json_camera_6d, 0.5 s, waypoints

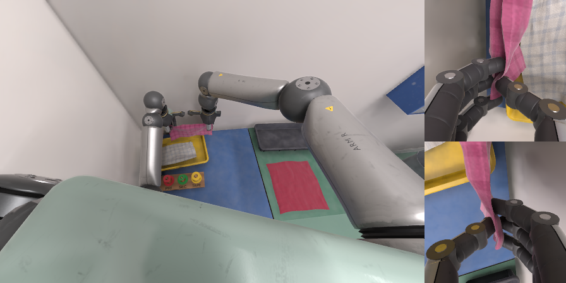R -20 -94 767, -2 29 96, -3 -96 29, 0, tips 0 -7 143, 23 2 145, 0 10 148, -23 8 145. L -225 -84 764, -2 29 96, 4 96 -29, 0, tips 0 9 142, 23 2 145, 0 -9 147, -23 3 144. Base. Camera 776, 0 -52 -85
{"right": {"position": [-0.020, -0.094, 0.767], "rotation": [-0.999, 0.024, -0.027, -0.031, -0.955, 0.294], "gripper": 0.000, "thumb": [0.000, -0.007, 0.143], "index": [0.023, 0.002, 0.145], "middle": [0.000, 0.010, 0.148], "ring": [-0.023, 0.008, 0.145]}, "left": {"position": [-0.225, -0.084, 0.764], "rotation": [0.999, -0.032, 0.027, 0.039, 0.955, -0.294], "gripper": 0.000, "thumb": [0.000, 0.009, 0.142], "index": [0.023, 0.002, 0.145], "middle": [0.000, -0.009, 0.147], "ring": [-0.023, 0.003, 0.144]}, "base": [0.000, 0.000, 0.000]}

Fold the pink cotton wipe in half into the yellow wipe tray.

{"right": {"position": [-0.021, -0.094, 0.767], "rotation": [-0.999, 0.025, -0.026, -0.032, -0.955, 0.294], "gripper": 0.000, "thumb": [0.000, 0.000, 0.140], "index": [0.023, -0.001, 0.144], "middle": [0.000, 0.000, 0.144], "ring": [-0.023, 0.008, 0.145]}, "left": {"position": [-0.227, -0.084, 0.764], "rotation": [0.999, -0.032, 0.027, 0.039, 0.955, -0.294], "gripper": 0.000, "thumb": [0.000, 0.005, 0.140], "index": [0.023, 0.003, 0.145], "middle": [0.000, -0.002, 0.144], "ring": [-0.023, 0.004, 0.144]}, "base": [-0.006, 0.005, 0.156]}
